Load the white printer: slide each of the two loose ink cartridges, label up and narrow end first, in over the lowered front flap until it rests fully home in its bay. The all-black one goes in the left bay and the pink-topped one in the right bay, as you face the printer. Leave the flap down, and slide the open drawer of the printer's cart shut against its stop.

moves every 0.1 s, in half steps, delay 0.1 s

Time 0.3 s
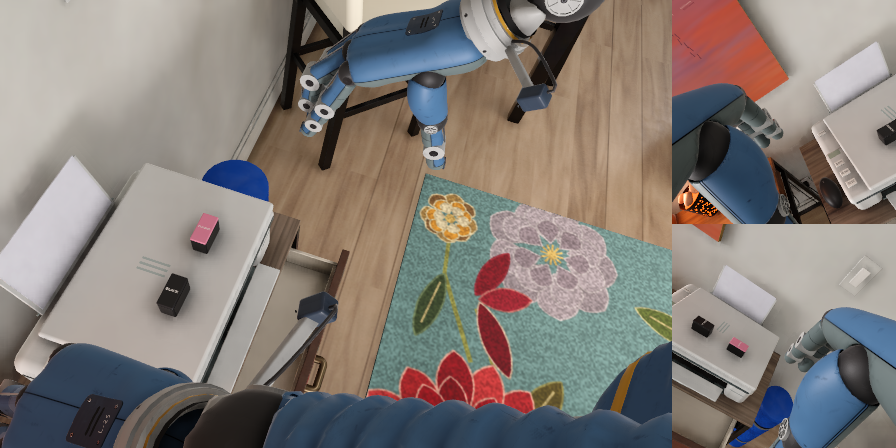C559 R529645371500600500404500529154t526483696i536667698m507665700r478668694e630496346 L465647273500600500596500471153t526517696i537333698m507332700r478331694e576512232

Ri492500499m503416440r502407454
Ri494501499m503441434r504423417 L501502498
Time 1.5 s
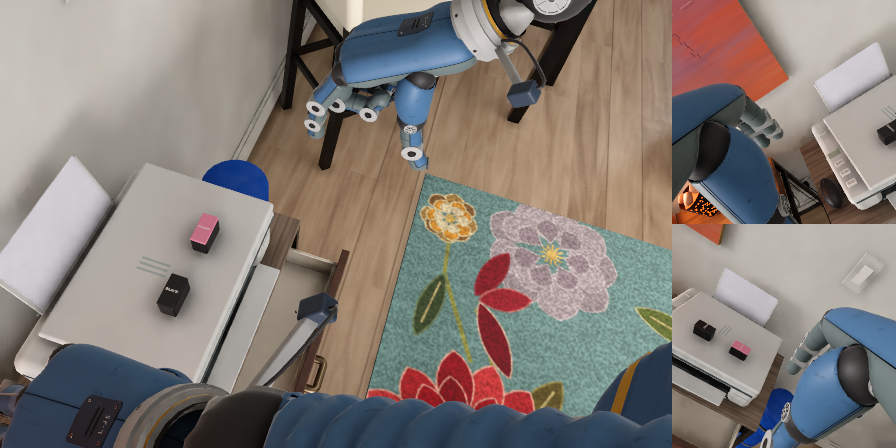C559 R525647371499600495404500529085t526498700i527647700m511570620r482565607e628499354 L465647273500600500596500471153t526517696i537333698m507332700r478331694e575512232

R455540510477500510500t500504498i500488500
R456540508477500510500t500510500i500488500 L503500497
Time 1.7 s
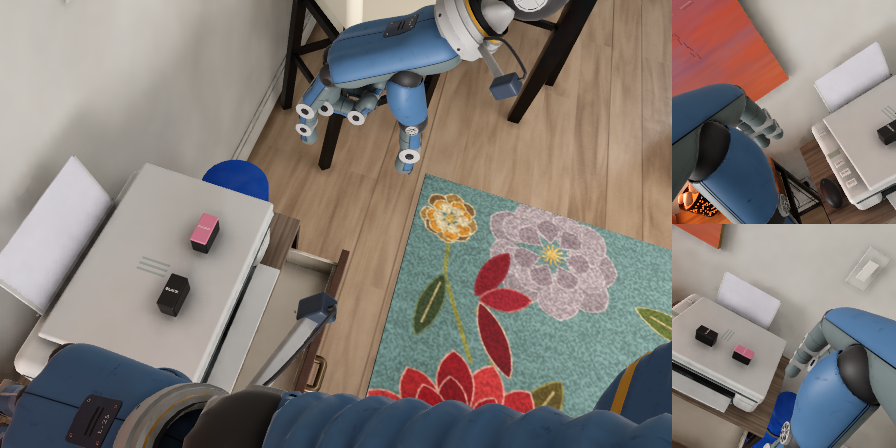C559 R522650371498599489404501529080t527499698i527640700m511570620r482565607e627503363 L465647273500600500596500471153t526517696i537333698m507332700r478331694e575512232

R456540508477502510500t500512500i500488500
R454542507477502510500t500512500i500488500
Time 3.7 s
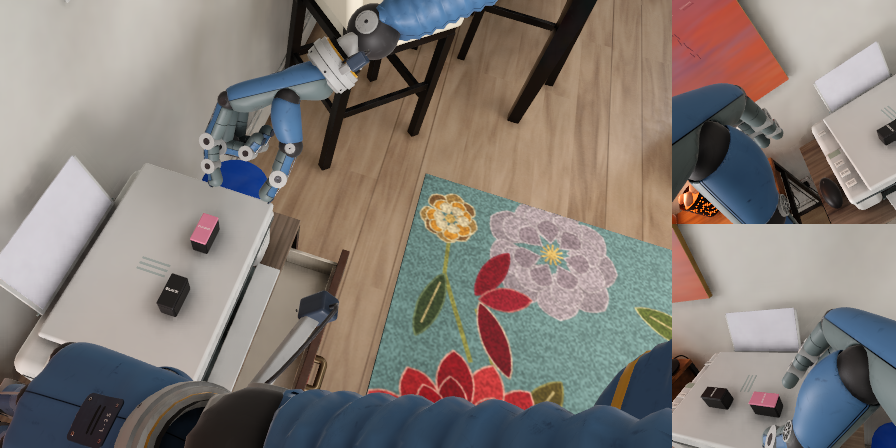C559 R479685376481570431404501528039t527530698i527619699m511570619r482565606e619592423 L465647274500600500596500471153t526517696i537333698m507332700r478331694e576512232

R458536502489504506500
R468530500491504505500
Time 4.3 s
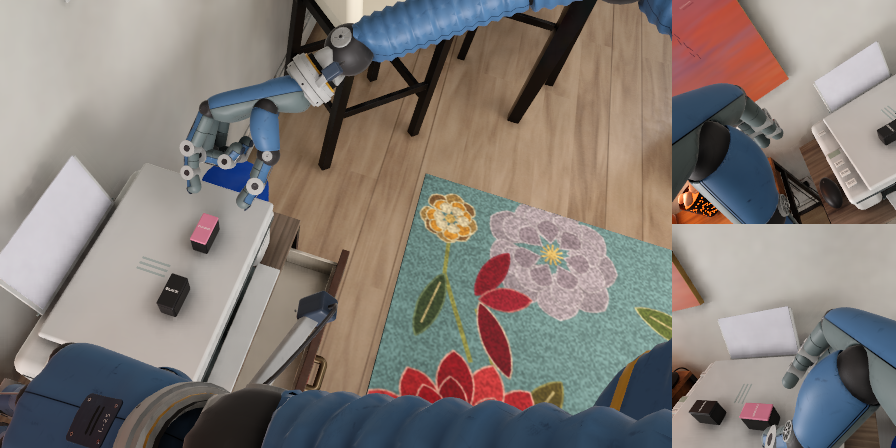C559 R471691377479565427404501529039t527530698i527619699m511570619r482565606e616603421 L465647274500600500596500471153t526517696i537333698m507332700r478331694e576511232

R501500496499502502500
hold
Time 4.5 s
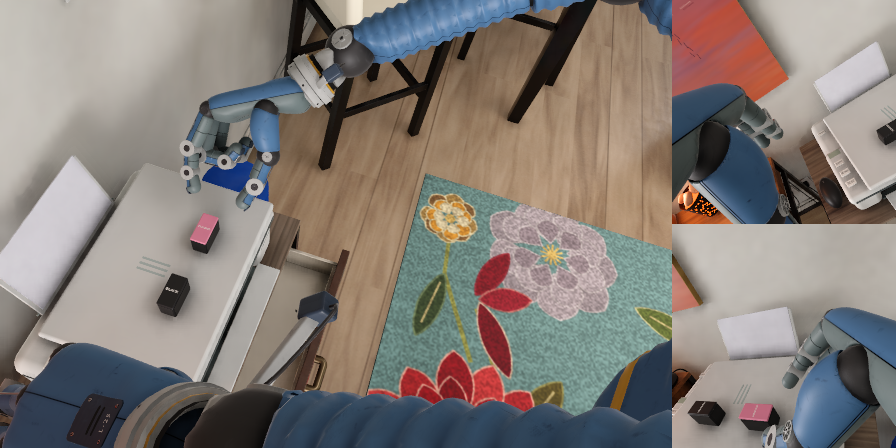C559 R471691377478565427404500530039t527530698i527619699m511570619r482565606e616604421 L465647273500600500596500471153t526517696i537333698m507332700r478331694e576511232

hold
hold
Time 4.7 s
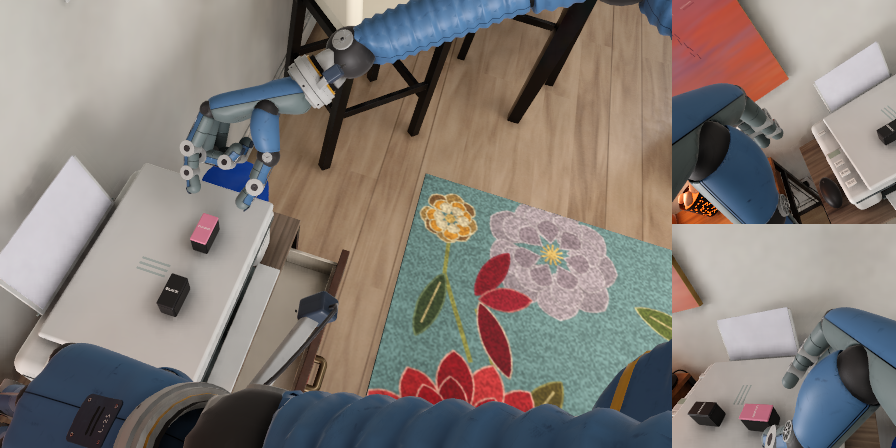C559 R471692377477564427405500530039t527530698i527619699m511570619r482565606e616604421 L465647273500600500596500471153t526517696i537333698m507332700r478331694e576511232

R501498496
hold
R502498494
R502498494
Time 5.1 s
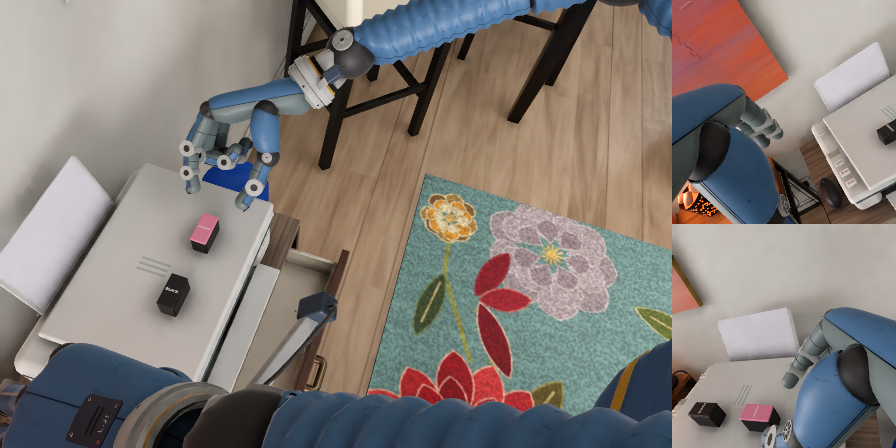C559 R471691377477564427405500530039t527530698i527619699m511570619r482565606e616604421 L465647273500600500596500471153t526517696i537333698m507332700r478331694e576512232

R502498494
hold
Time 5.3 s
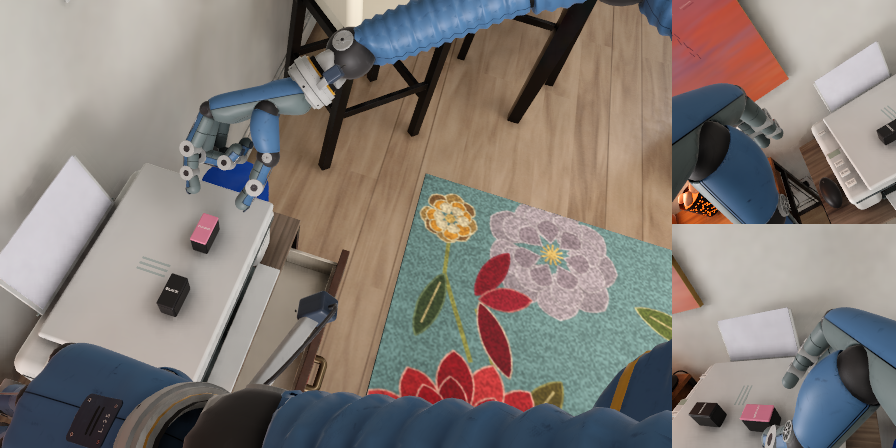C559 R471691376477564427405500530039t527530698i527619699m511570619r482565606e616604421 L465647273500600500596500471153t526517696i537333698m507332700r478331694e576512232

hold
R500506489t500505500i500497500
R497516481t500506500i501491500
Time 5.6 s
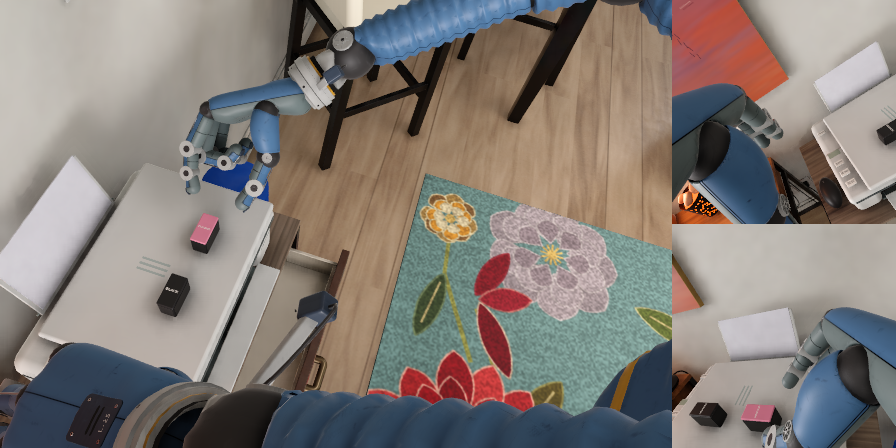C559 R471691376477564427405500530039t527530698i527619699m511570619r482565606e616604421 L465647274500600500596500471153t526517696i537333698m507332700r478331694e576512232

R492530467500498500500t500506500i500496500
R489540457t500506500i500496500
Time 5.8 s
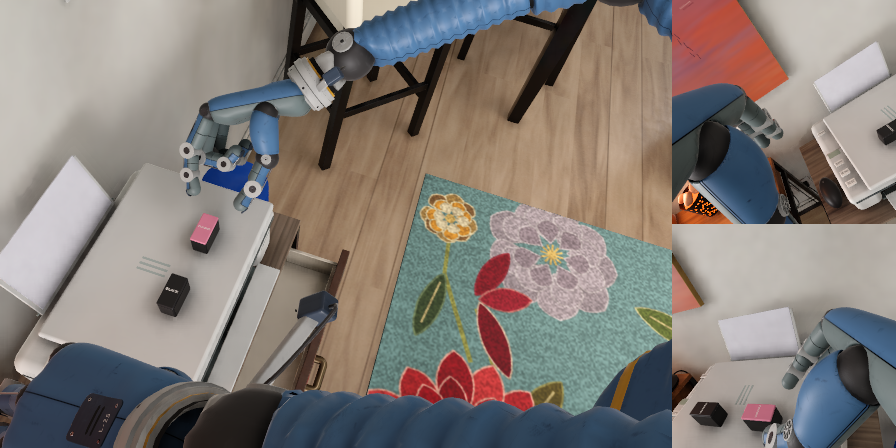C559 R471693375477564427405500530031t527535698i527614699m511570619r482565606e615605420 L465647274500600500596500471153t526517696i537333698m507332700r478331694e576512232

R488544454t500503500i500499500
R490542459502500501500t501510499i501490499m500500497r500500497
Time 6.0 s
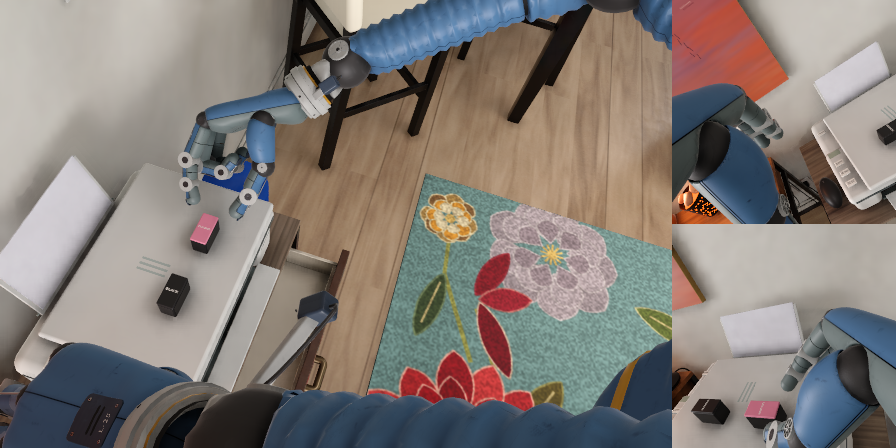C559 R470696371478564426404500529028t527538698i527613699m511570619r482565606e613608418 L465647273500600500596500471153t526517696i537333698m507332700r478331694e576512232

R493530469t500501500i500499500m499500500r499500500
R497522480t501510498i501491498m500500498r500500498
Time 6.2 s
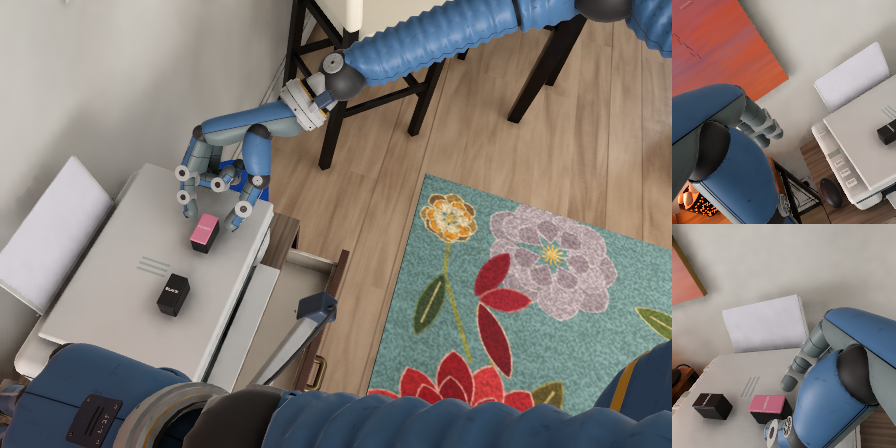C559 R468700368478564427404500528021t527543697i528608699m511570618r482565605e611610417 L465647273500600500596500471153t526517696i537333698m507332700r478331694e576512232

R500512489t499496501i499502501m500500502r500500502
hold
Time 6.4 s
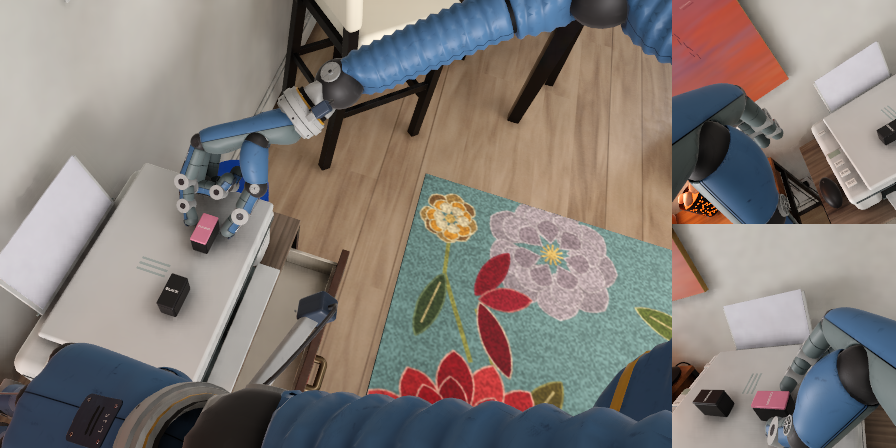C559 R468701367478564427404500529020t527543697i528608699m510570618r481565605e611611416 L465647274500600500596500471153t526517696i537333698m507332700r478331694e576511232

Rt499494501
hold
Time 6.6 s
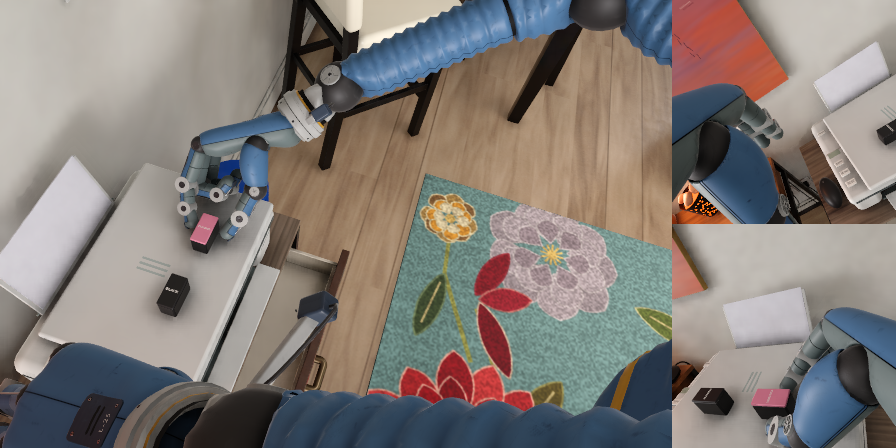C559 R468702366478564427404500529024t526540698i527610700m511569619r482565606e611612416 L465647274500600500596500471153t526517696i537333698m507332700r478331694e576511232

hold
Rt500506500i501494500
hold
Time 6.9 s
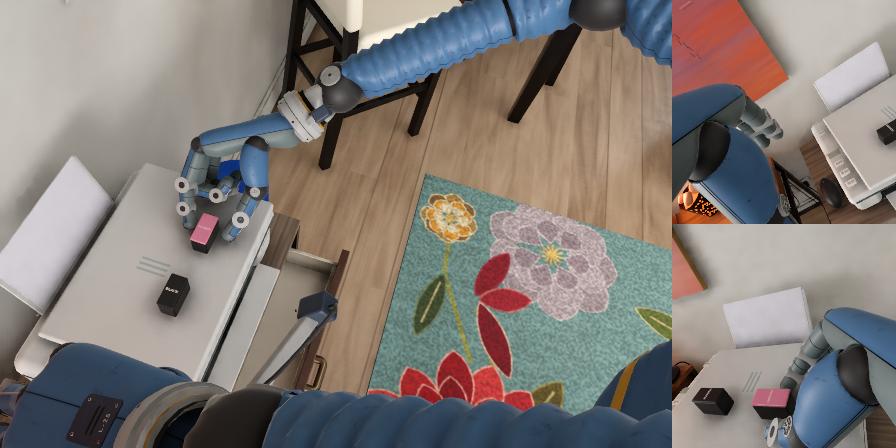C559 R468702366478564427404500529025t526540698i527610700m511570619r482565607e611612416 L465647273500600500596500471153t526517696i537333698m507332700r478331694e576512232

Ri501494500
Rt500504500i500494500
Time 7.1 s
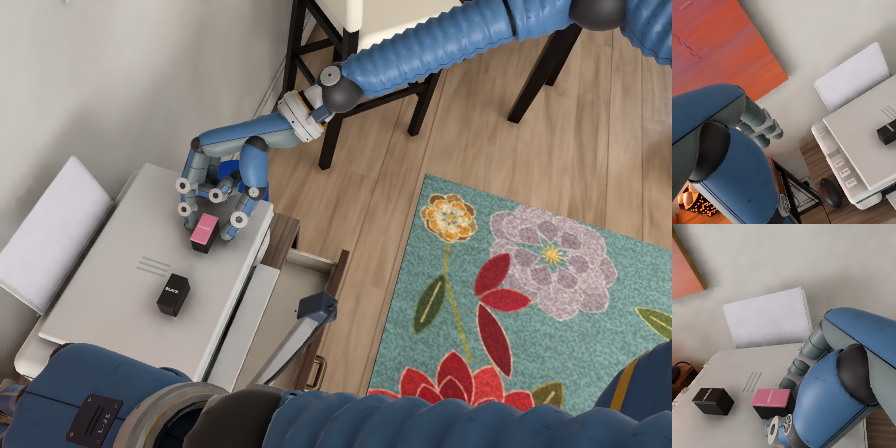C559 R468702366478564427404500529017t526545698i528605700m511570619r482565607e611612416 L465647273500600500596500471153t526517696i537333698m507332700r478331694e576512232

Rt500504500i500494500
Rt500504500i500494500
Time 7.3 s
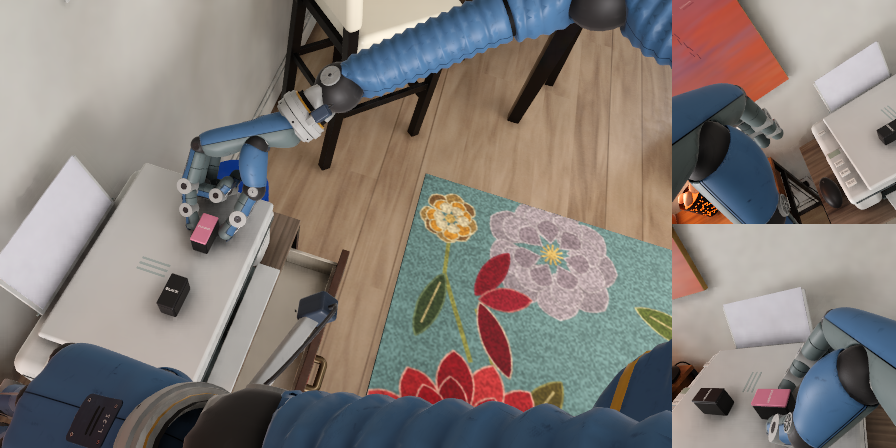C559 R468702366478564427404500529015t526546698i529603700m511570619r482565607e611612416 L465647273500600500596500471153t526517696i537333698m507332700r478331694e576512232

Rt500504500i501494500
Rt500504499i501494498
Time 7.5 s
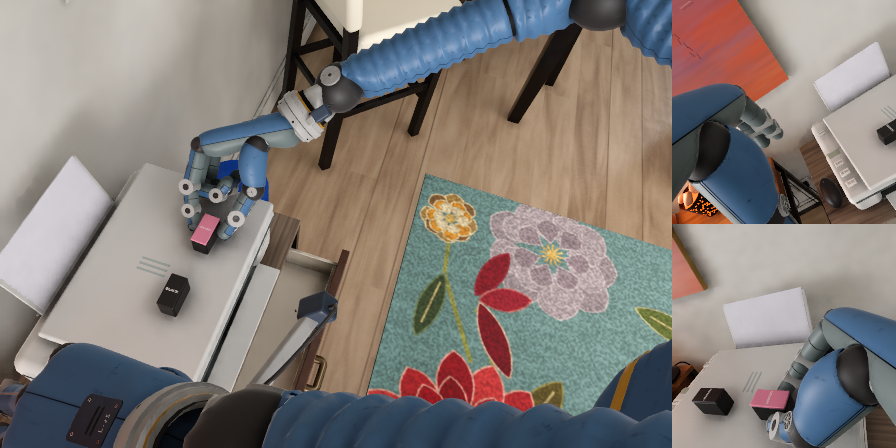C559 R468702366478564427404500529011t527548698i529600701m511570619r482565607e611612416 L465647273500600500596500471153t526517696i537333698m507332700r478331694e576512232

Rt501514496i502485495m500500496r500500496
Rt502524492i504476491m500499495r500500495
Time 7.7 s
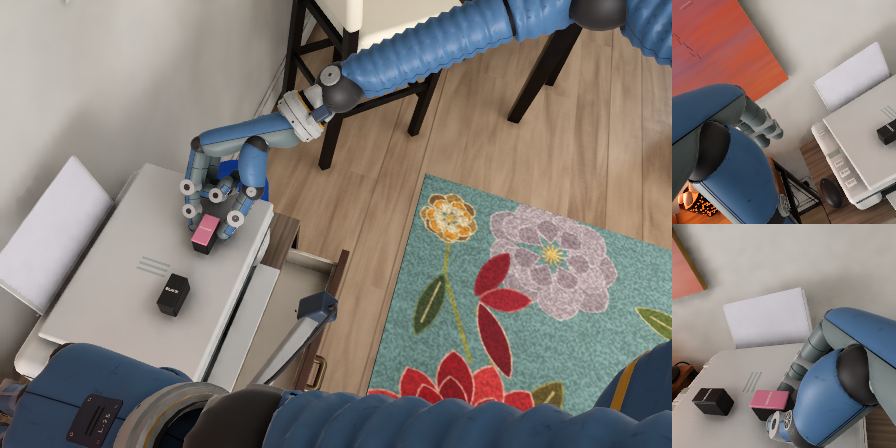C559 R468702366478564427404500529010t527548698i529598701m511570619r482565607e611612416 L465647273500600500596500471153t526517696i537333698m507332700r478331694e576512232

R501496496t503527491i504474491m500499495r500500495
R503488497t503527492i504473491m500500495r500500495
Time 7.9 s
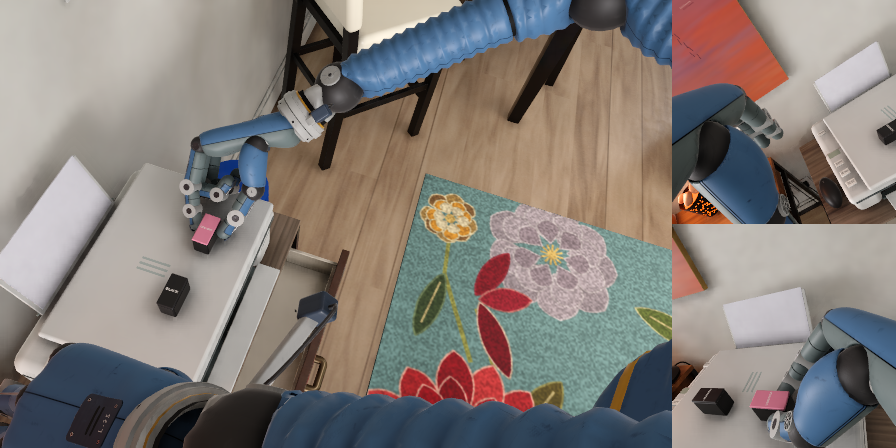C559 R468702366478564427404500529008t526550697i529597700m511569615r482565602e611612416 L465647273500600500596500471153t526517696i537333698m507332700r478331694e576512232

R507478492500506500500m500500495r500500495
R518470483500516500500m500500495r500501496
